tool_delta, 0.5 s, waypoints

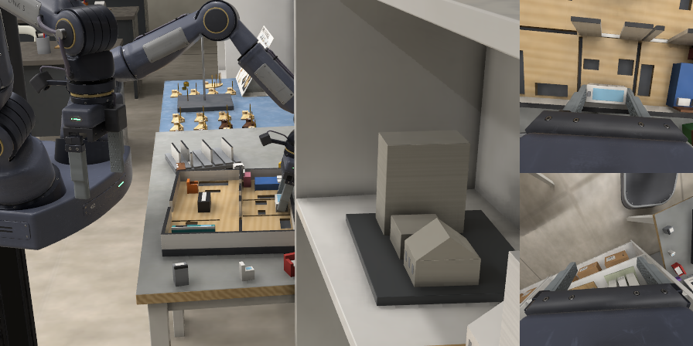R -251 371 1056, 0 100 0, 25 0 97, 110. L 41 666 1694, -30 95 -1, -2 1 100, 67. Base. Camera 709, -1 33 94, 100 2 0

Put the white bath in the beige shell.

R500500500500500500500 L500500501500500500515 B500500500
